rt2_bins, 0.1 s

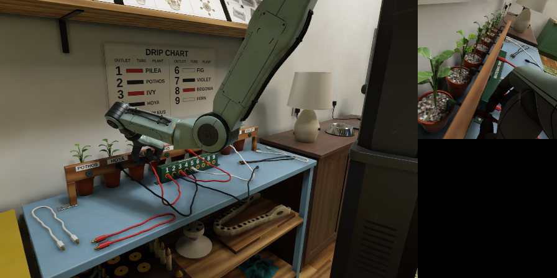R 647 -62 884, 28 -7 -96, -27 -96 -1, 6, tips 21 38 129, 24 72 131, 8 54 76, -14 51 68. Base. Camera -109 573 1263, 56 -78 -28, -81 -59 1

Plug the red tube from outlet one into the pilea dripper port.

0 125 126 136 128 129 127 227 128 128 128 128 128 128 128 127 130 128 128 129 128 128 128
